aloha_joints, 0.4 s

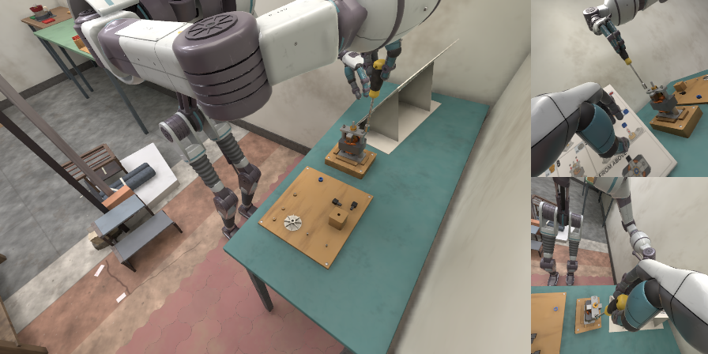R joints 114 9 -86 82 123 -87 -73, 603 186 1170, 11 -7 -99, -83 55 -13, 24, tips 20 36 153, 34 81 154, 9 81 154. L joints -15 40 29 126 95 -37 -48, 499 394 959, 53 -31 -79, -67 41 -61, 41, tips 21 -28 153, 30 -89 155, 6 -89 154. Torso joints 508. Base. Camera 802 -479 1524, -48 45 -76, 78 62 -12
[-0.258, 0.695, 0.511, 2.191, 1.662, -0.651, -0.842, 0.34, 0.021, -0.028, 0.153, 0.030, -0.089, 0.155, 0.006, -0.089, 0.154, 1.991, 0.161, -1.504, 1.427, 2.140, -1.511, -1.272, 0.20, 0.020, 0.036, 0.153, 0.034, 0.081, 0.154, 0.009, 0.081, 0.154, 0.508, 0.000, 0.000, 0.000]

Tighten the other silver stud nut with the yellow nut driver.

[-0.259, 0.695, 0.512, 2.192, 1.661, -0.651, -0.841, 0.34, 0.022, -0.027, 0.153, 0.030, -0.088, 0.154, 0.005, -0.089, 0.154, 1.993, 0.162, -1.506, 1.432, 2.136, -1.509, -1.267, 0.08, 0.025, 0.067, 0.142, 0.031, 0.064, 0.149, 0.008, 0.065, 0.148, 0.508, 0.000, 0.000, 0.000]
